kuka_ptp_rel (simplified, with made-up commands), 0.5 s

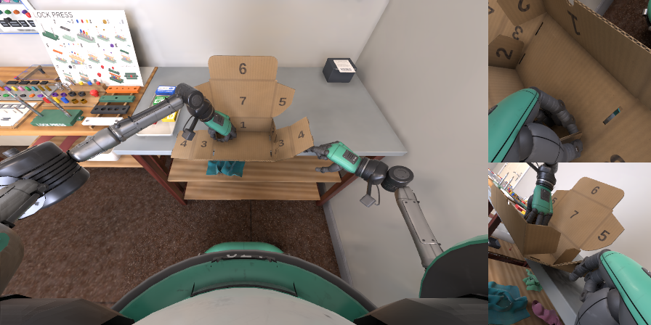R joints -14 29 13 106 101 -54 -78, 427 -242 828, 41 45 -79, 52 60 61, 49, tips 15 3 124, 15 89 126, 6 43 74, -10 40 66, -21 39 60. L joints 60 34 -66 86 67 -67 -56, 536 103 818, 29 28 -91, 5 95 31, 14, tips 16 -38 124, 22 -52 119, 4 -82 119, -13 -90 120, -27 -91 109. Torso joints 266. Base. Head 0 52. Camera 111 -2 1306, 54 0 -84, 0 -100 0

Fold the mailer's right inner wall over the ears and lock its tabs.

R: PTP_REL {A1 7.56, A2 9.70, A3 -11.39, A4 18.47, A5 -32.64, A6 0.48, A7 47.53}
R: GRIP(49.5)
L: PTP_REL {A1 -0.07, A2 0.23, A3 0.04, A4 0.36, A5 -0.02, A6 0.01, A7 0.11}
L: GRIP(0.0)
L: SET_middle({middle_x 1.5, middle_y -1.6, middle_z 0.6})
L: SET_ring({ring_x 2.3, ring_y 4.6, ring_z 0.2})
